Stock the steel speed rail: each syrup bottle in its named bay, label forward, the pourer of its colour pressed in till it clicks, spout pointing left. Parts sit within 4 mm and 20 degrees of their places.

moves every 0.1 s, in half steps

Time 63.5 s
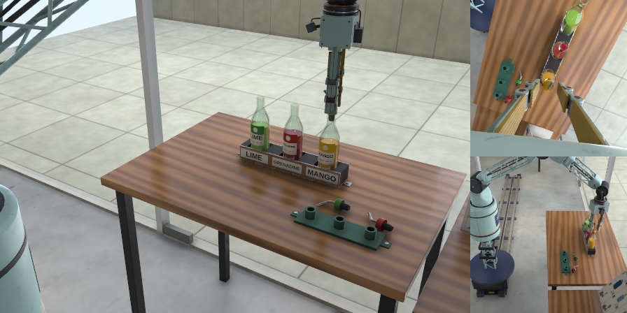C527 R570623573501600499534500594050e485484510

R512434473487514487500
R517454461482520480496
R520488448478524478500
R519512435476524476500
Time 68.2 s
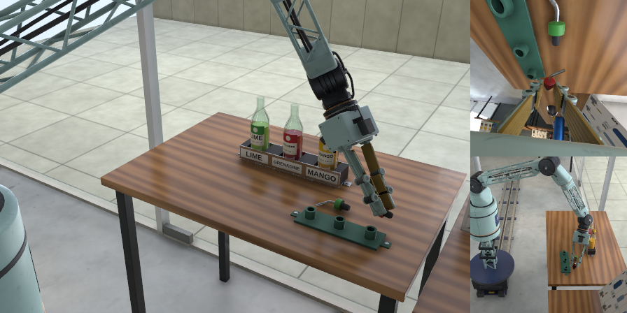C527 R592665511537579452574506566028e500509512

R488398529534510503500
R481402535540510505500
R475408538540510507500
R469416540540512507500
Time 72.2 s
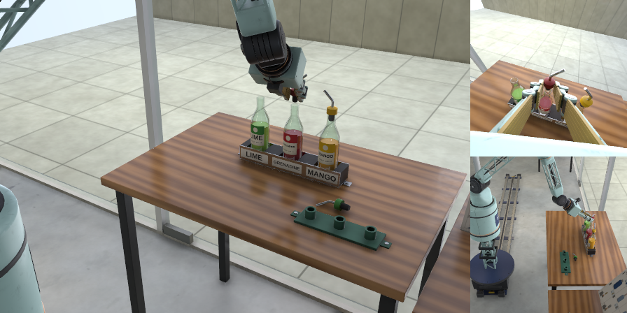C527 R543623584529562573593500463028e476464494

R497504494509498489500
R499510494509500489500
R500516496506500495500
R500522500
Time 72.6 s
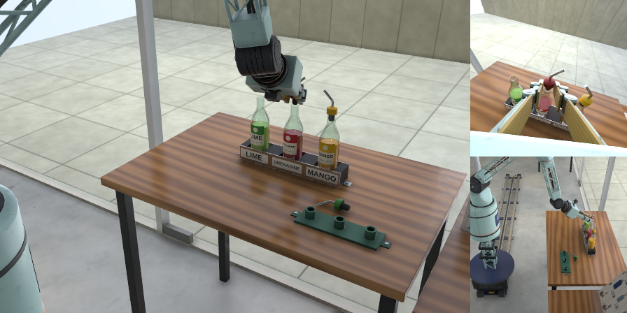C527 R543625583533556576593496463028e479467495

R500524500
R500522500
R500520500
hold
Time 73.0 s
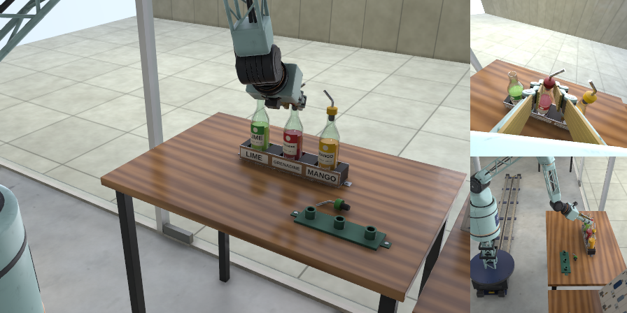C527 R543629583533556576593497463028e482471497

hold
R498500500
hold
hold
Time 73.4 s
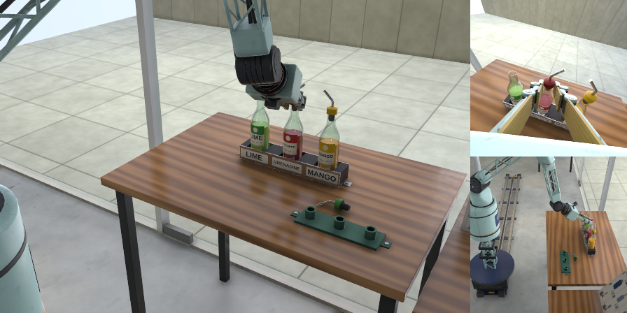C527 R543630583533556576593496463028e482471497

hold
R500500500500500500519
hold
hold
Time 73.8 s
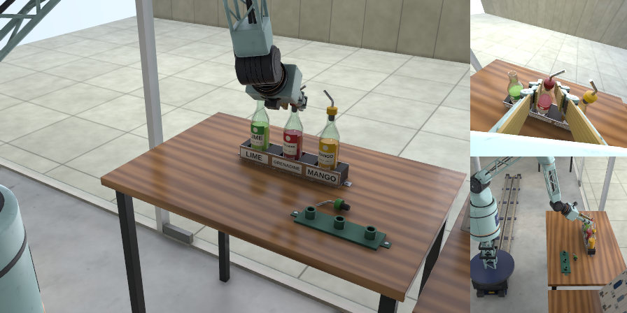C527 R543630583533556576593496463042e482471497

hold
hold
hold
R500500500498498500524
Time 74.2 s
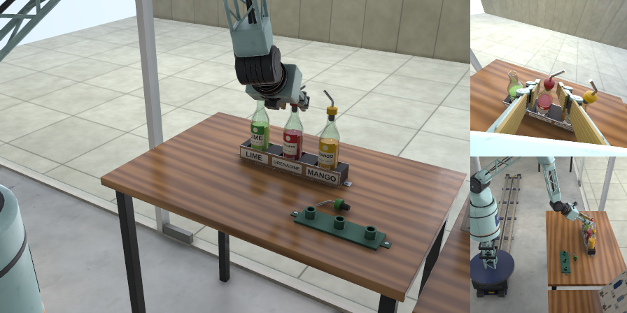C527 R543630583533556576593496463051e482471497

R502498500494492501500
R504498500490486503500
R506496500485478507500
R506498502481476506500
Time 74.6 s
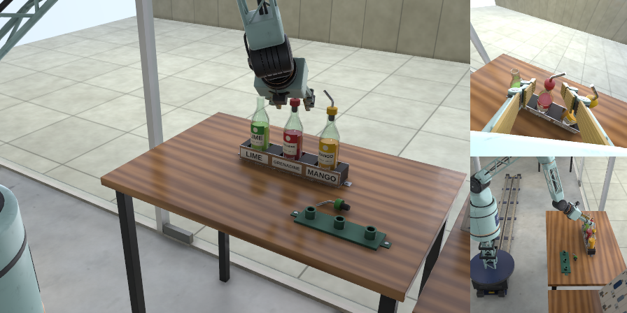C527 R543629584522563575597496474072e482469495

R506496500479476506500
R504496502482476504500
R506498500482476504500
R504498502482476504500
